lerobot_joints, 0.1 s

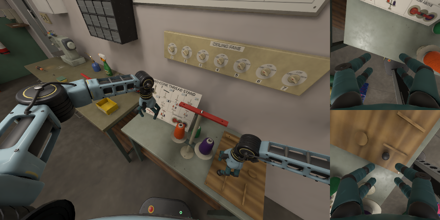R joints 71 76 -106 125 -115 66 58, 330 -287 124, -1 0 -100, -100 5 1, 42, tips 19 -29 131, 19 29 131, -19 29 131, -19 -29 131. L joints 91 29 -101 79 -87 80 -50, 540 128 248, 0 0 -100, -17 -98 0, 59, tips 19 37 131, 19 -38 131, -19 -37 131, -19 37 131. Torso joints 760. Base. Camera 133 5 731, 68 6 -73, 8 -100 0
{"right_j1.pos": 71.5, "right_j2.pos": 76.0, "right_j3.pos": -106.4, "right_j4.pos": 125.2, "right_j5.pos": -114.8, "right_j6.pos": 65.8, "right_j7.pos": 58.1, "right_grip.pos": 37, "right_thumb_x.pos": 18.6, "right_thumb_y.pos": -28.9, "right_thumb_z.pos": 131.3, "right_index_x.pos": 18.6, "right_index_y.pos": 29.1, "right_index_z.pos": 131.3, "right_middle_x.pos": -18.6, "right_middle_y.pos": 29.3, "right_middle_z.pos": 131.4, "right_ring_x.pos": -18.6, "right_ring_y.pos": -29.3, "right_ring_z.pos": 131.2, "left_j1.pos": 91.0, "left_j2.pos": 28.5, "left_j3.pos": -100.5, "left_j4.pos": 79.2, "left_j5.pos": -87.2, "left_j6.pos": 80.1, "left_j7.pos": -49.6, "left_grip.pos": 53, "left_thumb_x.pos": 18.7, "left_thumb_y.pos": 37.4, "left_thumb_z.pos": 131.1, "left_index_x.pos": 18.6, "left_index_y.pos": -37.6, "left_index_z.pos": 131.0, "left_middle_x.pos": -18.6, "left_middle_y.pos": -36.6, "left_middle_z.pos": 130.9, "left_ring_x.pos": -18.6, "left_ring_y.pos": 36.6, "left_ring_z.pos": 131.3, "t1.pos": 759.7, "forward.pos": 0.0, "left.pos": 0.0, "turn_left.pos": 0.0}

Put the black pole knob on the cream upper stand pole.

{"right_j1.pos": 64.8, "right_j2.pos": 70.3, "right_j3.pos": -109.4, "right_j4.pos": 118.2, "right_j5.pos": -121.7, "right_j6.pos": 58.1, "right_j7.pos": 59.0, "right_grip.pos": 38, "right_thumb_x.pos": 18.6, "right_thumb_y.pos": -29.1, "right_thumb_z.pos": 131.3, "right_index_x.pos": 18.6, "right_index_y.pos": 29.3, "right_index_z.pos": 131.3, "right_middle_x.pos": -18.6, "right_middle_y.pos": 29.3, "right_middle_z.pos": 131.3, "right_ring_x.pos": -18.6, "right_ring_y.pos": -28.9, "right_ring_z.pos": 131.6, "left_j1.pos": 91.0, "left_j2.pos": 28.5, "left_j3.pos": -100.5, "left_j4.pos": 79.2, "left_j5.pos": -87.1, "left_j6.pos": 80.1, "left_j7.pos": -49.7, "left_grip.pos": 52, "left_thumb_x.pos": 18.7, "left_thumb_y.pos": 37.2, "left_thumb_z.pos": 131.1, "left_index_x.pos": 18.6, "left_index_y.pos": -37.2, "left_index_z.pos": 131.0, "left_middle_x.pos": -18.6, "left_middle_y.pos": -36.4, "left_middle_z.pos": 131.4, "left_ring_x.pos": -18.6, "left_ring_y.pos": 36.8, "left_ring_z.pos": 131.3, "t1.pos": 759.8, "forward.pos": -0.3, "left.pos": -0.1, "turn_left.pos": 0.0}
